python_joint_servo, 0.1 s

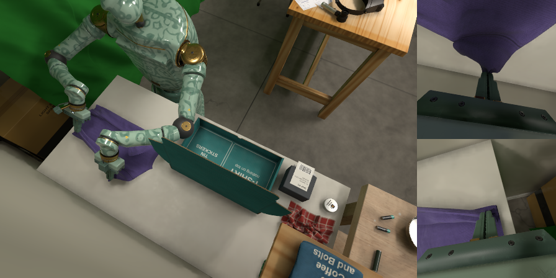R joints 81 35 -68 114 77 -113 -75, 604 -144 820, 57 -1 -82, -1 -100 1, 2. L joints 90 24 -62 80 82 -106 -101, 720 154 863, 49 0 -87, 0 100 0, 2. Torso joints 166. Base. Camera 756 622 1864, -36 -17 -92, -47 88 2
right.servo_j([1.412, 0.619, -1.183, 1.991, 1.337, -1.972, -1.306])
right.gripper.move(0.002)
left.servo_j([1.579, 0.417, -1.078, 1.389, 1.429, -1.843, -1.755])
left.gripper.move(0.002)
torso.move(0.166)
base.move(0.000, 0.000, 0.000)

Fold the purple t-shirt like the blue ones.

right.servo_j([1.412, 0.622, -1.184, 1.998, 1.340, -1.976, -1.299])
left.servo_j([1.561, 0.469, -1.083, 1.525, 1.416, -1.864, -1.673])
left.gripper.move(0.000)
